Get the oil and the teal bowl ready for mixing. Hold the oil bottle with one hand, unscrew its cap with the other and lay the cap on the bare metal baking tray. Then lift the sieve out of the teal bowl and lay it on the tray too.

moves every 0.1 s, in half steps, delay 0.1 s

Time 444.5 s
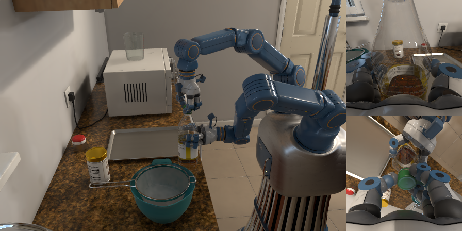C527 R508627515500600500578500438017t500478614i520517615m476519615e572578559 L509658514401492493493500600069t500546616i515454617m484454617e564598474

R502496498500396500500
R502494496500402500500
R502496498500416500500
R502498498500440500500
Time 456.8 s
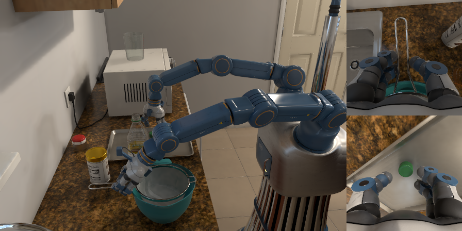C527 R470676578489599499585509449043t500466616i515532617m485532617e552603590 L452662446432573495494500600019t500522616i515479618m485481618e563609469

R554434565 L504468500t500493498i500506498m500503498
R564446576e550408549 L504448502t500489495i500508496m500506496
R565456578 L506436503
R560464570 L506424503i499508496m501508496
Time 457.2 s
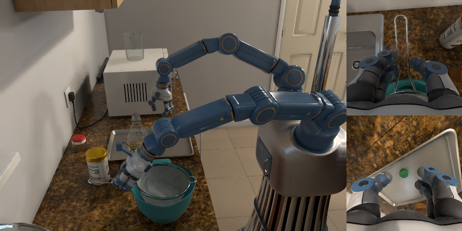C527 R482663592489599499585509448044t500466616i515532618m485533617e563582601 L452654446432573495494500600017t500520616i516480617m483481618e564605469

R549470559 L506422503502500500500t500490495i498508497m502510495
R529482535 L506426503t500489494i497509496m502511494
R509494511 L504438500
L502464500t500490495m503510494
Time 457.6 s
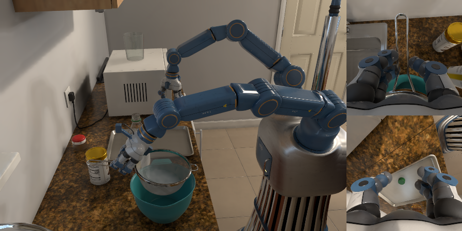C527 R491658603489599499585509449044t500466616i515532618m485533617e569576606 L454638446431573496494500600016t500519615i517481617m483481617e565600471

hold
hold
hold
hold
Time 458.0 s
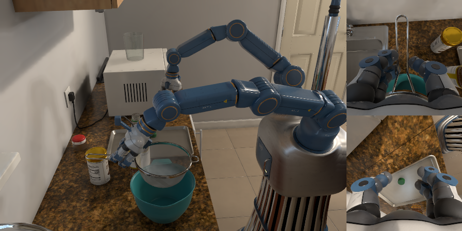C527 R490658602489599499585509449044t500466616i515532618m485533617e569576606 L454636446432573496494500600015t500519615i517481617m483482617e565600471

Li496509496
L502500500
hold
Li495509496m504509495
hold
